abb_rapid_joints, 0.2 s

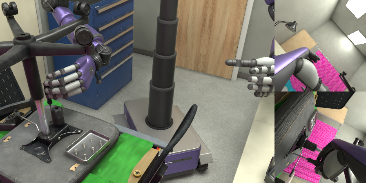R joints -27 36 -19 111 -70 -75 29, 441 -722 905, 9 -98 -18, 99 7 11, 27, tips 25 55 217, 37 106 219, 8 110 219, -22 105 213, -48 107 191. L joints 33 27 -58 71 -1 41 126, 754 12 1080, -18 -98 10, -96 15 -24, 168, tips 26 18 216, 37 -182 218, 7 -183 219, -22 -184 213, -49 -181 180. Torso joints 688. Camera 1647 -705 1605, -81 26 -52, 29 96 2
T_ROB_R: MoveAbsJ [-27.1,35.6,-18.5,110.7,-69.6,-75.2,29.4], vmax, fine, tool0;
T_ROB_R: g_MoveTo 26.6;
T_ROB_R: Set_thumb [25.4,55.3,217.1];
T_ROB_R: Set_index [36.9,106.1,219.4];
T_ROB_R: Set_middle [7.7,110.1,219.2];
T_ROB_R: Set_ring [-21.7,105.4,212.5];
T_ROB_R: Set_little [-48.3,106.6,190.9];
T_ROB_L: MoveAbsJ [33.2,27.4,-57.9,70.8,-1.0,40.7,125.8], vmax, fine, tool0;
T_ROB_L: g_MoveTo 168.0;
T_ROB_L: Set_thumb [26.3,18.5,216.2];
T_ROB_L: Set_index [36.8,-182.3,218.3];
T_ROB_L: Set_middle [7.0,-182.9,219.3];
T_ROB_L: Set_ring [-21.9,-184.0,212.7];
T_ROB_L: Set_little [-49.1,-180.7,180.0];
Set_torso [688.2];

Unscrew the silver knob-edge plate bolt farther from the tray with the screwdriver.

T_ROB_R: MoveAbsJ [-27.3,35.7,-18.5,110.7,-69.5,-75.2,29.5], vmax, fine, tool0;
T_ROB_R: g_MoveTo 11.6;
T_ROB_R: Set_thumb [24.5,82.2,209.1];
T_ROB_R: Set_index [35.4,88.9,213.6];
T_ROB_R: Set_middle [7.9,103.9,217.1];
T_ROB_R: Set_ring [-20.7,99.4,209.7];
T_ROB_R: Set_little [-48.5,107.3,190.9];
